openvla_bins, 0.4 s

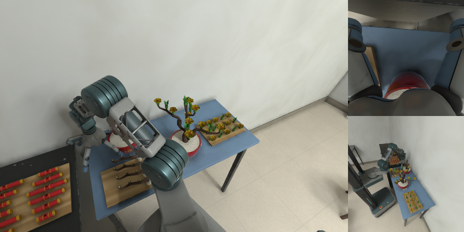R -383 180 878, 0 72 70, 26 -67 69, 160, tips 0 -121 140, 121 0 140, 0 122 139, -121 0 140. Base. Head -45 44. Camera 789, 0 -72 -69

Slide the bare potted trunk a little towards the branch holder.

128 128 127 129 128 127 255 128 128 128 128 128 128 128 128 128 128 128 128 128 128 128 128 128
